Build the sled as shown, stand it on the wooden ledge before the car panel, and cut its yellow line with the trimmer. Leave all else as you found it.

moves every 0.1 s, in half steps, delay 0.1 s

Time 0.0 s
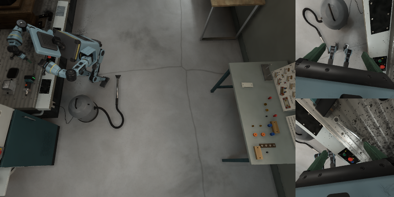C569 R138917531500600500412500548110e143861608 L229916486501600501413500549110e299872457

hold
R500494500 L500494500e498508496
R500482500e503482501 L501482502e491514495
R500468500e505466502 L501468502e490508496
R501456502498500501500e507456501 L501456502498500501500e488498498
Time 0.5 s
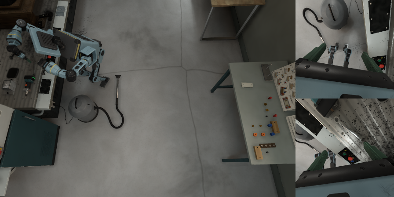C569 R138914531500600500412500548110e143860608 L229913486500600501413500549110e299874457

R501446502e508452503 L500448500e488488503
R500452500e506454500 L500454500e491482504
R499458498e506456498 L500458500e493478505
R500462500e504460498 L500462500e495478504
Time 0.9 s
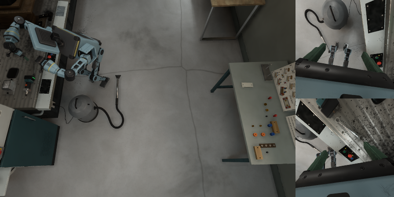C569 R138903531500600499412500548110e145849608 L229902486500600500413500549110e296872457

R500462500e504460498 L500464500e495476504
R500462500e504460498 L500462500e495476504
R500462500e504460498 L500460500e495476504
R500462500e504458498 L498462501e493478505
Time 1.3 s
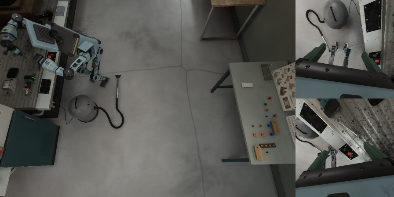C569 R138895531500600499412500548110e146840608 L229893486500600500413500549110e296866458

R499468498e503460497 L498468501e495480504
R499482498502500499500e500468496 L499482498502500499500e496488502
Le494504500
hold
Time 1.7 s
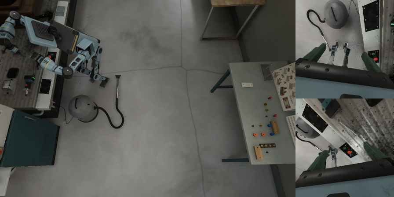C569 R138889531500600500412500548110e146832607 L229888486500600501413500549110e295862459

L500502500
hold
hold
R533480491495496504500 L534476488493506503500e541460494
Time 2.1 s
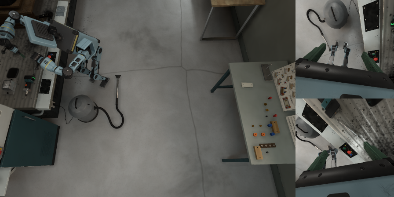C569 R138889531500600500412500548110e146831607 L229888486500600501413500549110e294864458

R566462482489492509500 L567454475485510506500e589422492
R583452481487490510500 L586444471481512508500e608412499
R581452482486490508500 L584446472481512508500e609416512
R574454480486490508500 L577448473481510508500e609430518
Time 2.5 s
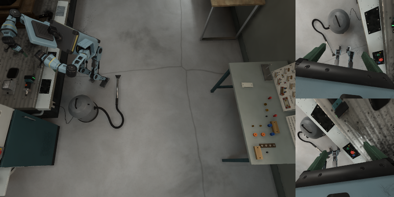C569 R152881527494599492410498543110e150827608 L243879481495599489417502555110e310851457

R574458480489490509500 L576448473483510507500e598456518
R576456480489490509500 L577448473483512507500e588480514
R578454479486490508500 L579448472483512505500e583494512
R578456479486490508500e518482486 L579448472481512506500e581500514
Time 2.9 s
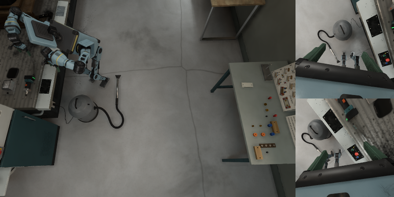C569 R169871522488598481407496537110e156819607 L260868475488597477422505562110e332840461

R576456480487490510500e508492477 L572450475483510507500
R574456480488490507500e511488474 L543470484491506504500
R570458480488490507500e510488472 L513490495
R542474487e504494479
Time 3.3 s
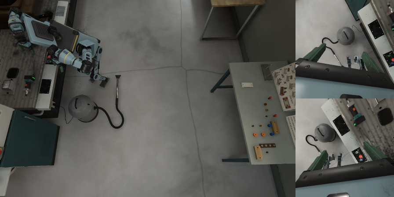C569 R186861518483594471405492530110e160815603 L272860470482593469425508566110e347841463

R512494497498498501500
R500500500
hold
hold
B496499501
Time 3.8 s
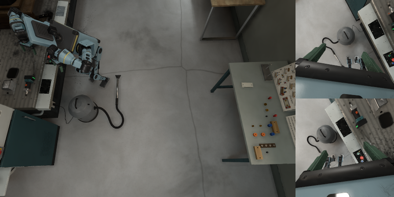C569 R189859516482593468404491528110e161814601 L272859470483593469425508566110e347841463

B490496503
B482493505
L500498506 B475491507
B468488508
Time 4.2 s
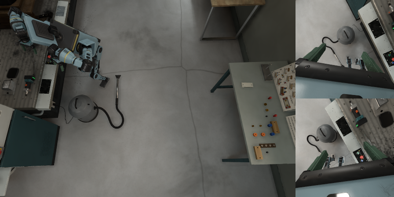C569 R190860519483593469404492528110e161814604 L273860474483594469425508565110e349841468

B462485510
B456483512
B451482514
B446480515
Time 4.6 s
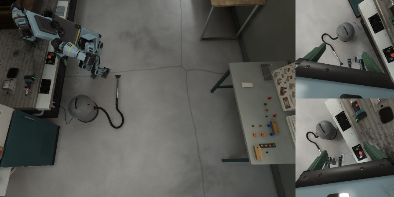C569 R194860534484593468403492525110e163814618 L279860491484593468423508563110e355841488

B443478516
B440477516
B437476517
B436475518
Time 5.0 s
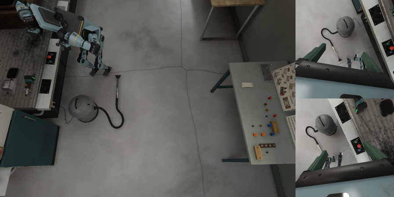C569 R201859557485593467402491520110e165814639 L287860518485593467420508559110e363841518

B435475518
B435475518
B436475517
B438476517
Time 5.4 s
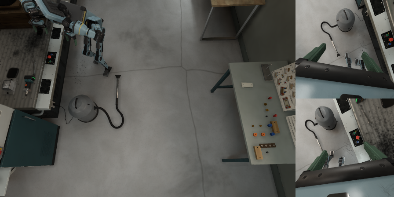C569 R206859584487593466401491515110e166814663 L295860550487593467417508555110e370841554

B440477516
B443478516
B447480515
B452482513
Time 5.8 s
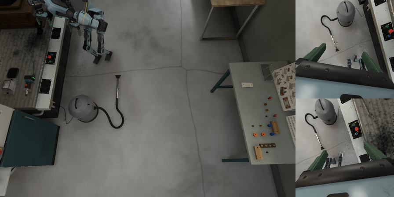C569 R210859609489593466401491510110e166814686 L300859579489593466414508550110e375841587

B458484511
B464486510
B470489509
B476491507
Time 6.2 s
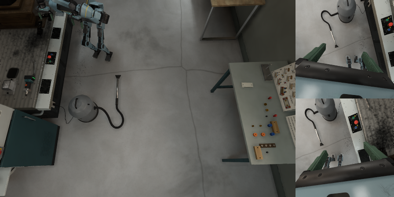C569 R211859627490593465401492506110e165814702 L303859601490593465412508547110e377841611

B483494504
B491497502
hold
L500502496500500500500 B500501501
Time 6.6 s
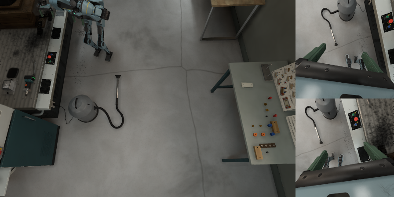C569 R212859634491593465400492504110e164815708 L303859610491593465411508546110e378841621

B501503502
B501506504
B501508505
B502509506
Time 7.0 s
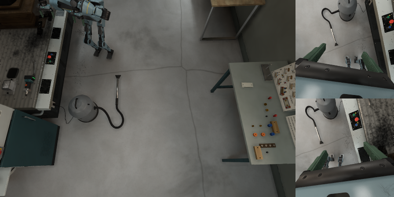C569 R213859633491593465400492504110e166815707 L305859609491593465411508545110e380841620

L501500497 B503511508
B503513509
B503515510
B503518511
